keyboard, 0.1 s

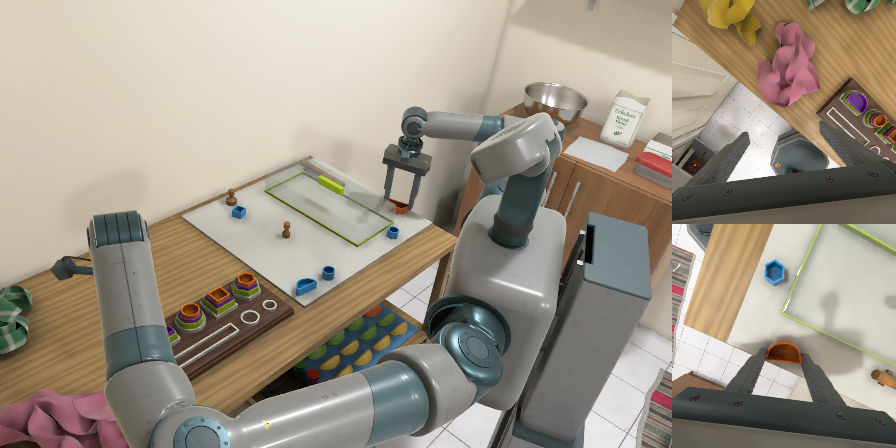R 296 986 1537, -1 100 0, -91 -1 41, 64. L -239 797 680, 1 100 0, -13 0 99, 128. Base. Camera 1023, 6 58 81, 99 -11 0

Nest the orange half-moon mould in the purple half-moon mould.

R> r14 e2 x10
